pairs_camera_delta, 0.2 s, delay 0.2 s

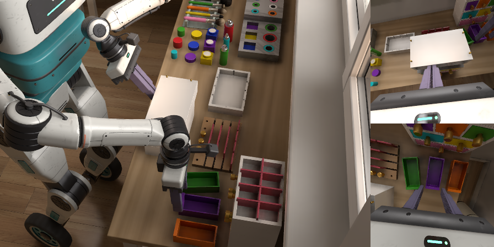R -13 189 1198, 5 65 76, -17 75 -64, 58. L -88 -82 1327, 56 62 55, -21 74 -63, 3. Base. Camera 1090, 0 -65 -76

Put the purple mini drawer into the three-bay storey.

R: position x=+1 y=+21 z=+23 rotation rx=+0.0 ry=+0.0 rz=-0.1 | L: position x=-8 y=+7 z=+10 rotation rx=-0.3 ry=+0.1 rz=+0.0 grip=-3 | base forward=+0 left=+0 turn_left=+0.0
